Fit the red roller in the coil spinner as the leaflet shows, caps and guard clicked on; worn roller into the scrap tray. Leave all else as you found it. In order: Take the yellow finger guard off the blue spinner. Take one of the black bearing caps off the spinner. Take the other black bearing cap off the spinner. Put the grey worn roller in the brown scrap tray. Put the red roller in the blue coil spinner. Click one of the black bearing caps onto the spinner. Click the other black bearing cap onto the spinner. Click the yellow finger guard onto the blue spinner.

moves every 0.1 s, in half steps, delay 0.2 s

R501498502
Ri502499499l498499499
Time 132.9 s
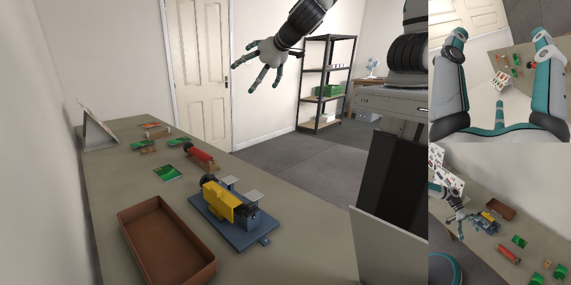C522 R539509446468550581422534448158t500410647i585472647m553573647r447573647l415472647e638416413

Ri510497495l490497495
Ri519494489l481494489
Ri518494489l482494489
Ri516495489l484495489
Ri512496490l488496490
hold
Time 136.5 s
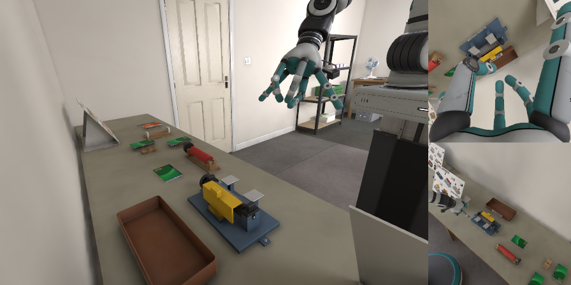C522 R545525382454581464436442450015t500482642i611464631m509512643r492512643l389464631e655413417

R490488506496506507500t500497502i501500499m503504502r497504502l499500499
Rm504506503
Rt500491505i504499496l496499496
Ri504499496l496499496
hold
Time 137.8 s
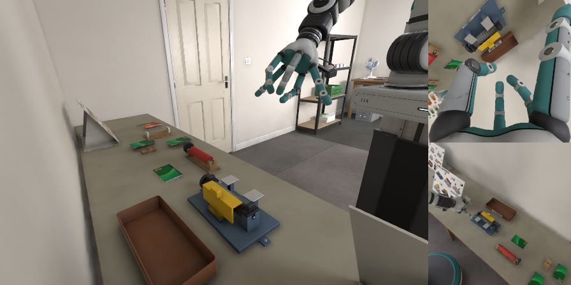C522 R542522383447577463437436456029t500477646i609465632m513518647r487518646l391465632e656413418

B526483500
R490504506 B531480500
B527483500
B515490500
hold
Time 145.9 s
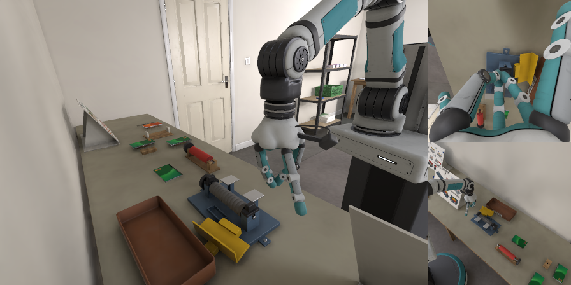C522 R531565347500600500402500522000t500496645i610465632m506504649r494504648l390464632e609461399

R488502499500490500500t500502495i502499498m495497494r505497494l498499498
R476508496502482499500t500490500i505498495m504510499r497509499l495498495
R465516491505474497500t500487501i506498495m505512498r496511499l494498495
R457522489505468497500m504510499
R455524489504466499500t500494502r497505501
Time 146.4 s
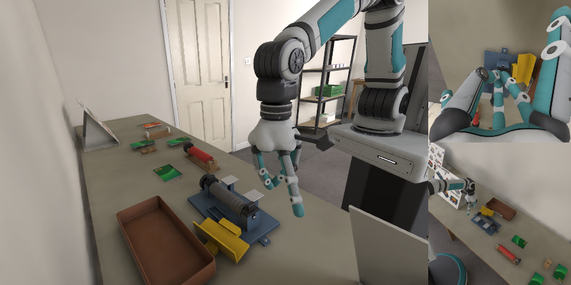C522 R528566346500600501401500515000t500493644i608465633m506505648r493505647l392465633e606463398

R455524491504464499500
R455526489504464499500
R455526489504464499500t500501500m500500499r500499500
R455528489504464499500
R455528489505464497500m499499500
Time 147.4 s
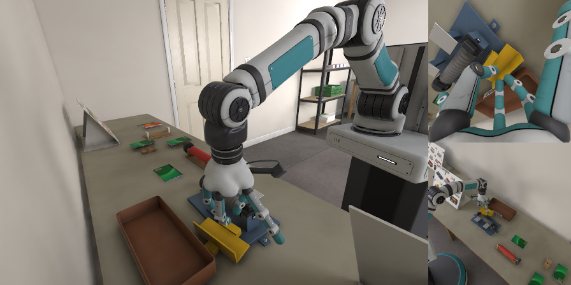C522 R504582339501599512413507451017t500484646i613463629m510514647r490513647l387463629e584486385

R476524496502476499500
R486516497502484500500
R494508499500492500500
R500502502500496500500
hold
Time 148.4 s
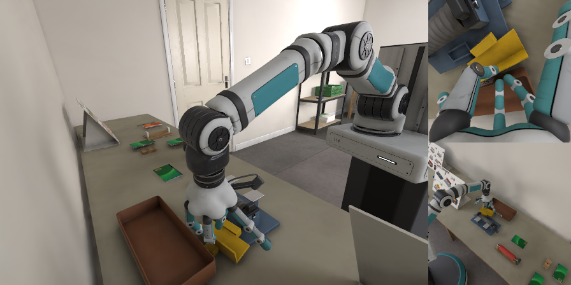C522 R495591337499599515430510429016t500484646i613463629m509513647r490513646l387463629e577497381

R500522506
R500518506
R501512504
hold
hold
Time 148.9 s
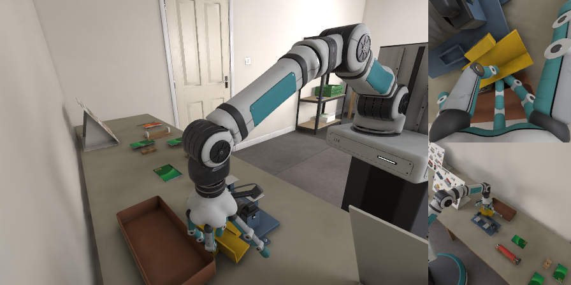C522 R495597338499599514431509429016t500484646i613463629m509513647r491513646l387463629e576498381

R501500502t500501500m499498500r500500501
Rt500505501m497495500r502497501
Rt500505500
Rt500505500m496495499r503496500
Rt500506500m496495500r504496500
Rt500505500m495494502r504496500
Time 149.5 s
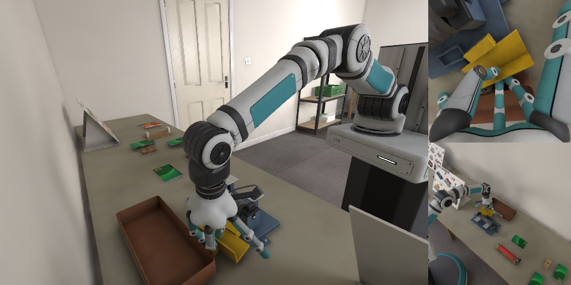C522 R495597338499599514431509429009t500488647i613463629m507509647r492510647l387463629e576499381

Rt500501499m497496501r505495501
Rt500504498m496496496r505494500
Rt500508496i497501502m494492492r505494495l502501501
Rt500512493i494502505m492490489r507492491l505502504
Rt500514492i494502505m491490490r508492490l506502505
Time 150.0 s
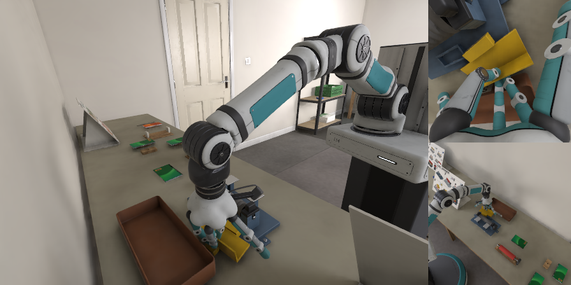C522 R495597338499599514431509429003t500490648i613463629m506506651r493507650l387463629e576499381

Rt500512493i494502505l506502505
Rt500510494i494502505m492489492l506502505
Ri494502505r508490493l506502505
Ri494502504l506502504
Rt500510494i494502504l506502504
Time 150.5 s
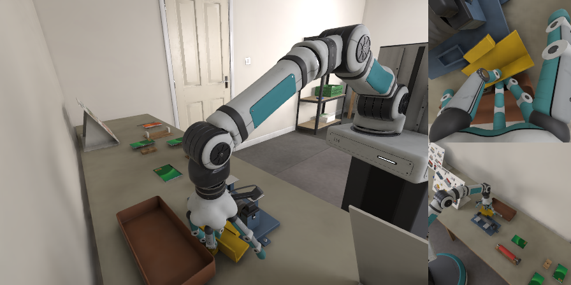C522 R495597338499599514431509429002t500493646i604466636m506508648r494508648l395466636e576499381

Ri494502504l507502504
R501494502i493502504l507502504
R501482502i493502504l507502504
R501470502500500502500l507502504
R503456503498504508500i496501502
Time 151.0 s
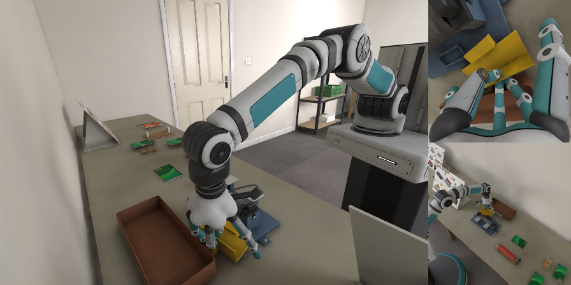C522 R495596338499599514431509429002t500493646i594469643m506508648r494508648l406469642e577498381

R505448503496510516500
R511440505492516523500
R517438506491518529500i498501501r507491493
R523438508492518531500
R531442508493520529500
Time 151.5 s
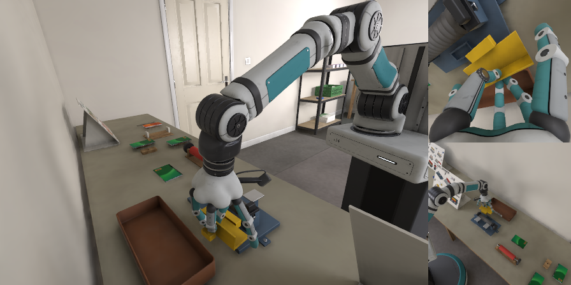C522 R496584338487599510424496435002t500493646i590470645m506508648r494508648l410471645e583487384

R540448512493520529500
R548456514492520531500
R556466516490520531500
R560476515491520529500
R562486516493520529500
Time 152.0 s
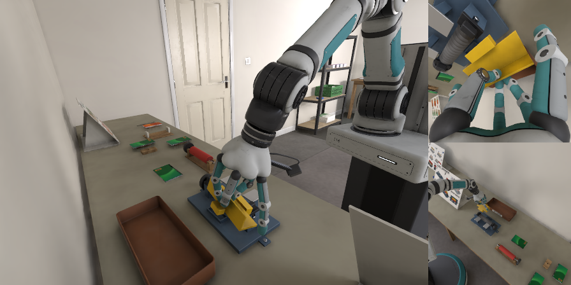C522 R505571341460591508419469451002t500493646i589471645m506508648r493508647l411471645e600469391

R564494518493520529500
R565500519492520531500
R564506518492520531500t500511493m491489492r507492494
R564512516493520529500
R562514516491520529500
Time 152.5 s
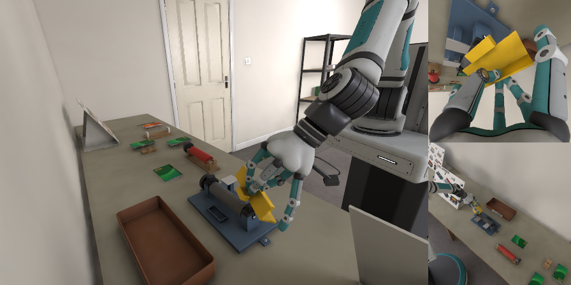C522 R522568345438577511424443469002t500493646i589471645m506508648r493508647l411471645e617459397

R560518517490522531500
R560520517490522531500
R558524515490520531500
R558526515492520531500
R556530516492520531500
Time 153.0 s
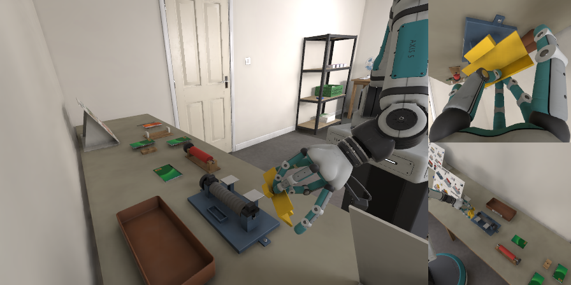C522 R538573349421559518439422487002t500493646i589471645m505508648r493508647l411471645e623458394

R554532516490520531500
R546534514491518529500
R539532510494516525500
R527528507495512519500
R515520506497508514500
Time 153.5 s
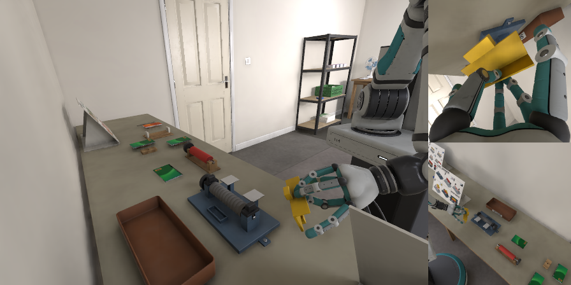C522 R552582352412535530464407504002t500493646i589471645m505508648r493508647l411471645e624468374

R507510506
Rr507493495
hold
hold
Rr508490493
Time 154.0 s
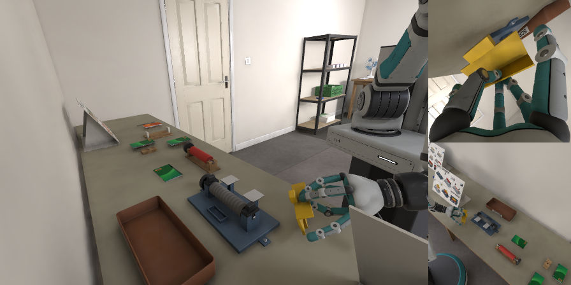C522 R554585353411530533470405506002t500493646i589471645m505508648r493508648l411471645e623472369

hold
hold
R501508502498502500500
R501518502
R502516500498500501500
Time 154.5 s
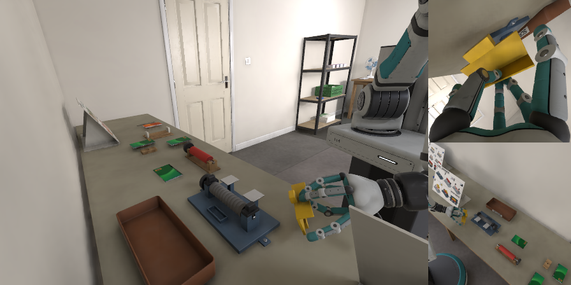C522 R554586353411531533470405507002t500493646i589471645m505508648r493508648l411471645e623472369

R502510500
R508506500t499511493m492488492r509490492
R513502499
R515500500498500500500
R513500499
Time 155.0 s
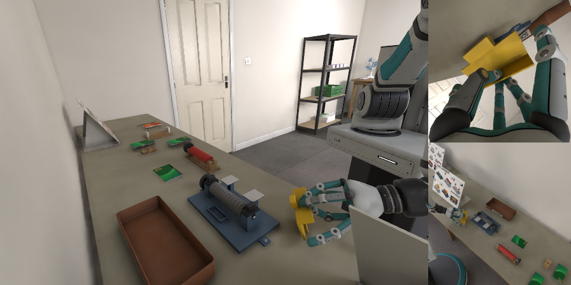C522 R556589353411531533470405508002t500493646i589471645m505508648r494508648l411471645e623474366

R513500499498500501500
R513502499
R515502500498502501500
R513502499
R508502500498500500500
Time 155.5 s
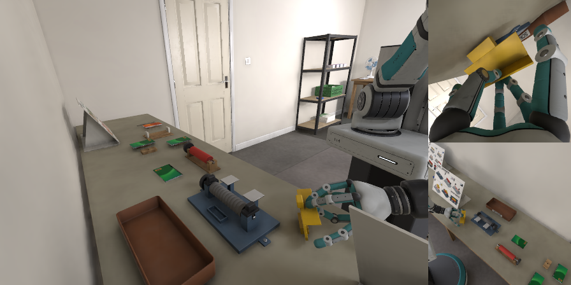C522 R559589352411530533471405510002t500492646i589471645m506508648r494508647l411471645e625475365

Rm493488492r510491492
hold
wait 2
R502500500
R504502501
R506502501498500500500
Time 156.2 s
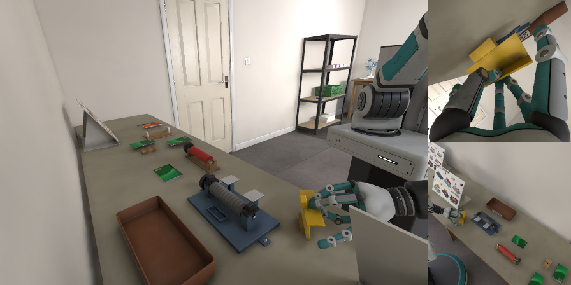C522 R560590351411531533471405510002t500492646i589471645m506507648r494508647l411471645e626475365

R506502501
R504502501
Rt500509495m495491495r505493496
Rt500503498m498497498r502498498
Rt500499500m501500500r500501500
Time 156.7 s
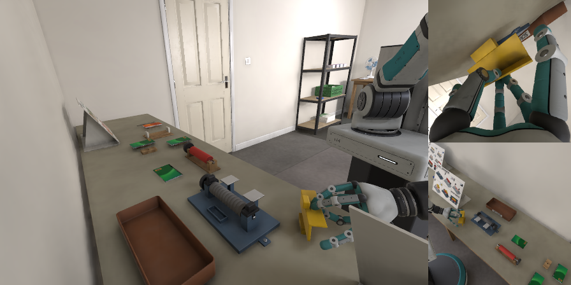C522 R561590351410531532472405511002t500492647i589471645m506507648r494508647l411471645e627475364

Rm501500500
Rt500499500m501500500r500501500
Rm501500499r500500499
Rt500497499m502502499r499502499
Rt500494499i508497496m505506498r497504499l492498496
Rt500492500i513496492m506508498r496505500l487496492
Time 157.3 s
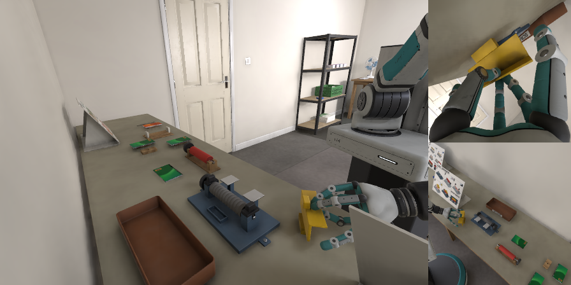C522 R561590351411531532471405511007t500489647i589471645m507509648r493510647l411471645e627475364

Rt500495500i517495489m503505499r497504500l482494488
Ri515495489m501502500l485495489
Ri511496492l489496492
Ri507497494l493498494
Ri504499496
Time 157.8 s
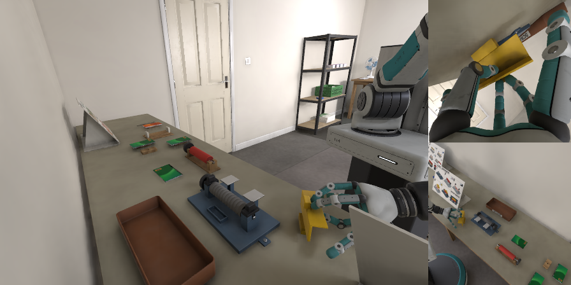C522 R561590351411531532471405511021t500483646i607465634m511515646r489514647l393465634e627475364

R500498502
hold
hold
hold
R515498498
R531496493t500497500m501501500r499502500
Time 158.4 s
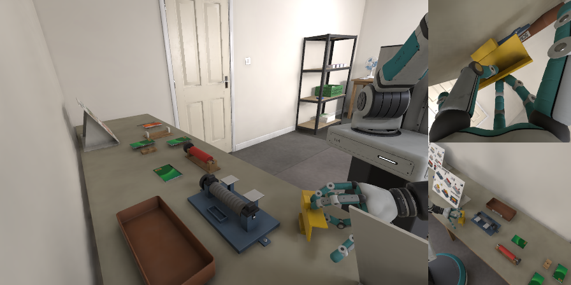C522 R561590351411531532471405511020t500483646i612464629m511515646r489515647l388464629e626475364

R537486493495502495500m501502500
R531474493491506487500
R509456496486510482500
R488448499483514477500
R470448505480514474500
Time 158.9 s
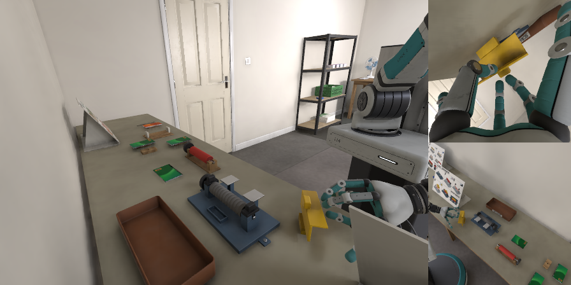C522 R568587349414538533466407516025t500480646i612464629m512516646r488516647l387464629e631468371

R458454504478514472500
R451462506480514472500
R447468505480514474500
R445474507480514474500
R442478508480514474500
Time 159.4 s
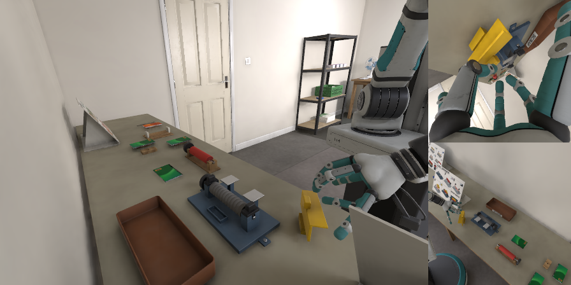C522 R560576350429561534450421536025t500480646i612464629m512517646r488516647l387464629e629459388

R440482510480512474500
R440486510480512474500
R440488508480514474500
R440492508480514474500
R440496510480514474500
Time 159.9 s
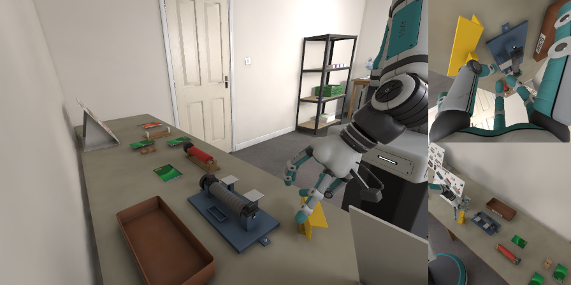C522 R543572351453584527438447558025t500480646i612464629m512517646r488517647l387464629e622457398

R439500512480514474500
R441506512480512474500
R444514511480512474500
R448524510480514474500
R454532509480514474500
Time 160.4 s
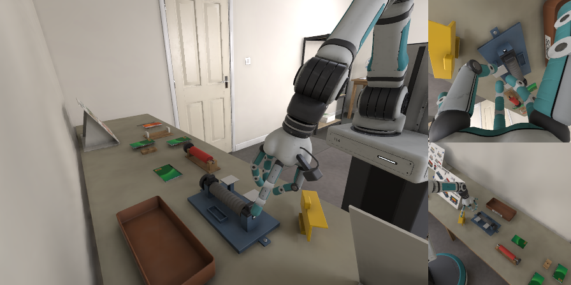C522 R529572353476596516436472572025t500480646i612464629m512517646r488517647l387464629e612460398

R469538507481512479500
R484542506485508484500t500501500m499499500r501498500
R495536503492504492500t500504500m497496500r503496500
R501528502r503496500
R503514503t500504500m497496500r503495500
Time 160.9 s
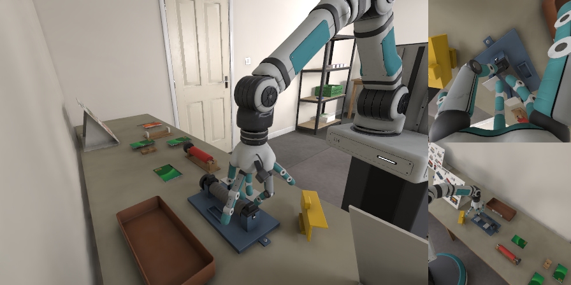C522 R519582354499600501442498581025t500480646i612464629m512517646r488516647l387464629e597468397

R501504502500500500500t500504500m497496500r503495500
R501500502t500504500m497496500r500499499
Rt500501500m500499500r501498499
Rt500513492i499500501m493490493r508488492l502501502
Rt500525481i497501503m486480483r515479483l505502505
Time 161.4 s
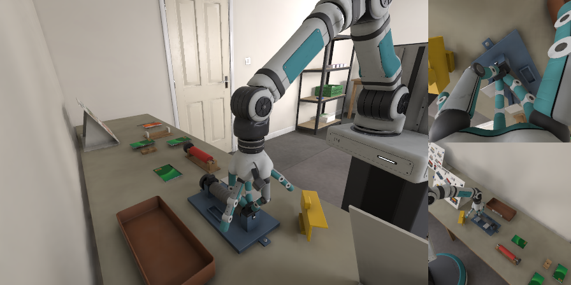C522 R519586354500600500442500582014t500485647i612464629m508512647r491512648l387464629e595470396

R501496502t500533472i495502504m482474475r519472475l506502505
R501480502t500531474i494502505r518473476l506502505
R499460506i494502505m484475477l506502505
R492442525i494502505l506502505
R482438547i494502504l506502504
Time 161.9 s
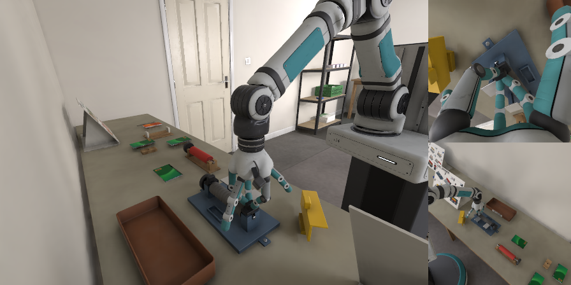C522 R519582354500600500442500582009t500488645i606466634m506511645r494511646l394466635e596468397

R471450573i494502504r516473477l506502504
R464470592i493502504l505501503
R460490599i494502504l506502504
R460502601i494502503l506501503
R460512601i495501503
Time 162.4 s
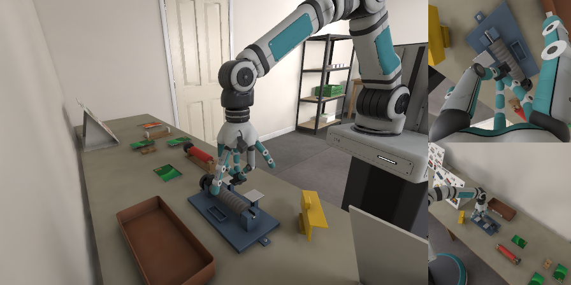C522 R512572371500600500442500582009t500488645i598468640m506511645r494511646l402468641e598465404

R460518599i495501503m485474478
R461528597l503501501
R461534595i496501502l504502502
R464544592
R466550586
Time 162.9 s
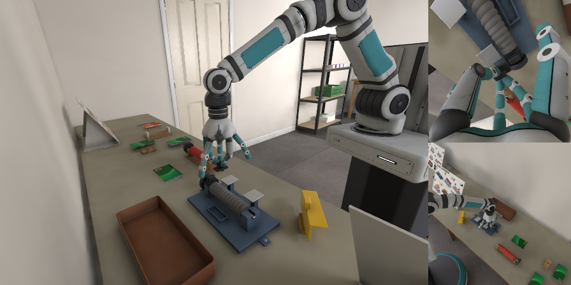C522 R500578398500600500442501582009t500488645i592470644m507511645r494511646l408470644e591468413

R471560573
R478562556
R490552532r515472477
R497536514
R501518504
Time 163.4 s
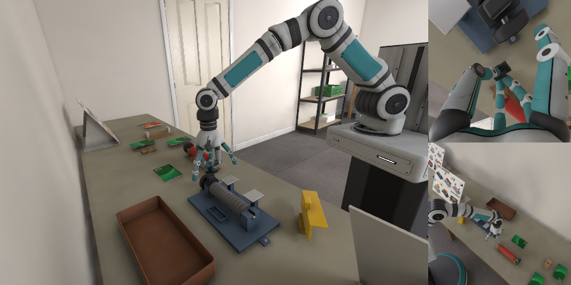C522 R492593417500600500442501582009t500488645i590471645m507511645r494511646l411471645e580477420

hold
hold
hold
R502506500500502500500
R504514501499502498500t500524482m489479484r512478483
R504516501t500509495m496492495r504492495
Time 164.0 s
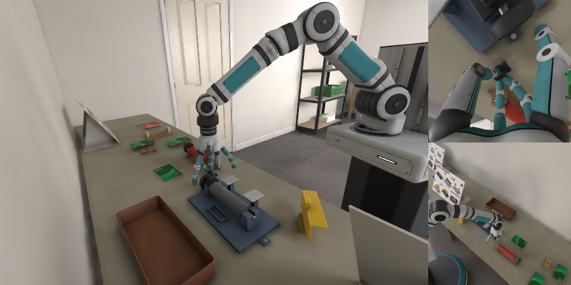C522 R492597418500600500442500582009t500488645i590471645m506511645r494511646l411471645e578479421

R502512500t500499500m500501500r500501500
R502506500m500501500
Rm500501500r500501500
Rt500500499m500500499r499500499
Rt500498499m502502499r498502499
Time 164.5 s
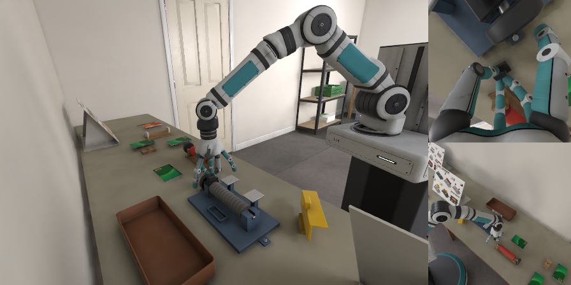C522 R493600418501600499443501582014t500485646i590471645m508513646r493512647l411471645e577481421

Rt500497499m502503499r497503499
Rm503503500
Ri505498497r498503501l494498497
Rt500499501i512496493m502501501r498502501l487496492
R501496502t500498502i513496492r498501501l484495491
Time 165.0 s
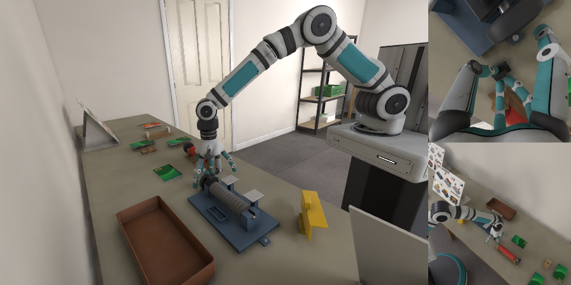C522 R493600418501600499443501582020t500482645i590471645m510515645r490515645l411471645e577481421

R501484502i516495490m501501501l485495490
R502468499i512496491l489496491
R503450480i509497493
R502440461i504499496l493498494
R503438441501500502500i503500498m501500500l493498493
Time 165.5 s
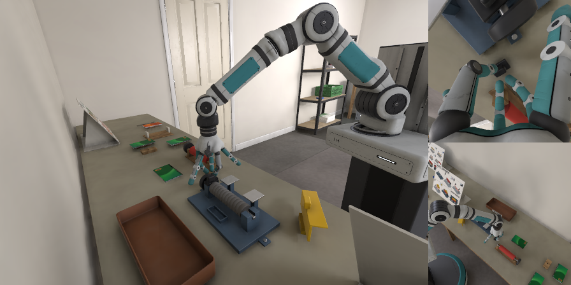C522 R493594416501600499443501582024t500480647i609464633m511516646r488516646l393465635e579478420

R504440429
R504444419i504499496l496499496
R502458418l496498496
R502492435500498500500
R503524457t500502500m499499500r501499500l498499497
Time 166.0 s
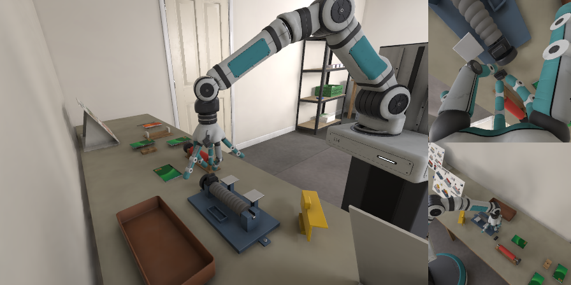C522 R493580399500600500443500582024t500480647i611464630m512516646r488516646l390465632e584474414

R501534480t500505500m497497500r503496500
R501528496t500505500
R501514502t500505500m497496500r503496500
Rt500505500m497496500r503496500
Rt500501500m500501500r500499500
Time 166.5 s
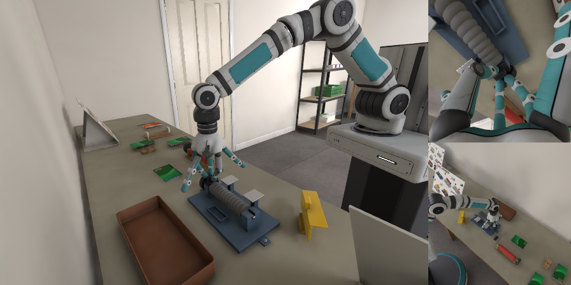C522 R493586391500600501443500582017t500484647i613464629m510513646r491513647l391464633e582476410

Rt500513491i497501503m493490493r507489492l497499498
Rt500526481i495501505m486481484r514480483l500501500
Rt500533471i494502505m482475476r518474475l503501503
R501494502t500531473i494502505m483476478r517475477l506502505
R501482502t500531474i494502505m484476479l506502505
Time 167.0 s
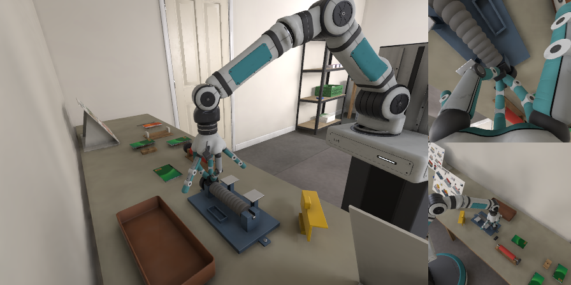C522 R493586391500600500442500582010t500488645i609465632m507511645r493511645l391465633e582477410

R500466502500498502500i494502505m485476479l506502505
R497452505500488502500t500530475i494502504r515474478l506502504
R489450512500476500500i494502504
R470464521500470498500i495502503
R453484529500466500500i493502504m485475479l504501502
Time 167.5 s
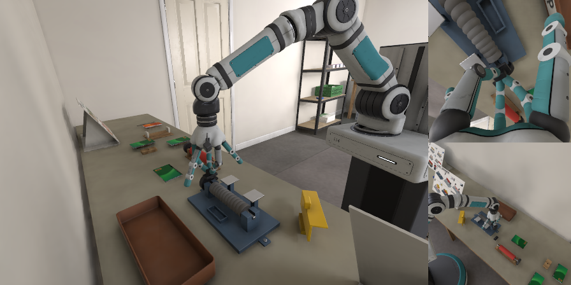C522 R492579391499600500437499578010t500488645i601467639m507512645r493511645l400468640e584475410

R449508532500464500500l505501503
R450522533500466500500i494502503
R453534531500466500500i496501502l504501502
R455540530500466500500i496501502m486475479
R460546527500466502500
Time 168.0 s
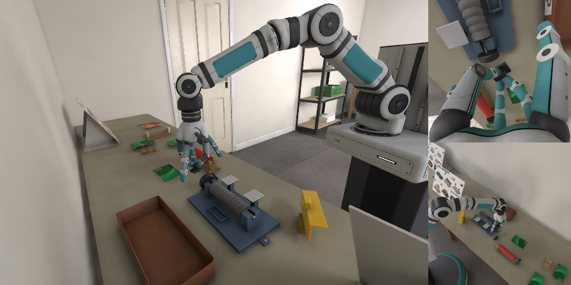C522 R478580400500600500414500551010t500488645i592470644m507512645r493511645l406469643e574484413

R463548524500466502500l502501501
R472548520500468502500
R480546514500472500500r514473478l503501501
R490534508500480500500
R497522503500488502500
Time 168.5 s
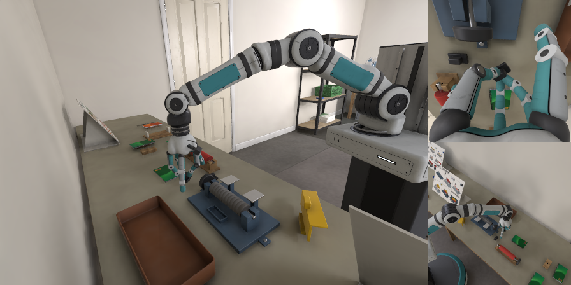C522 R470592405500600500403500526010t500488645i590471645m507511645r494511645l409470644e567495415

R500510502501494502500
hold
R502498500
hold
hold
hold
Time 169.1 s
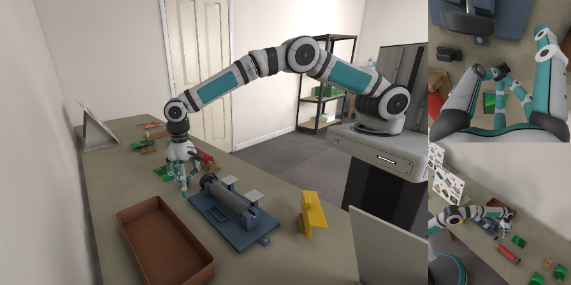C522 R468597406500600501402500517010t500488645i590471645m507511645r493511645l411471645e564499415

R502506500
R502514500499500498500t500524483m489480485r512479484
R502518500t500509495m496493496r504492496
R501514502t500499500m500501500r499500500
hold
Rt500500499m500501499r500501499
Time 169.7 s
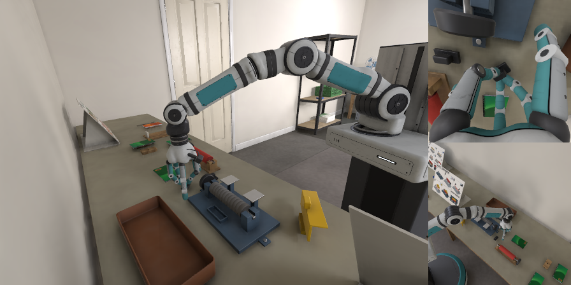C522 R468600405501600500402501517011t500487646i590471645m507512645r493512646l411471645e563501415

Rt500500499m501500499r500501499
Rt500498499m502502500r498502500
R502500500m502502500r498502500
hold
Rt500498500i505498497r499501500l494498497
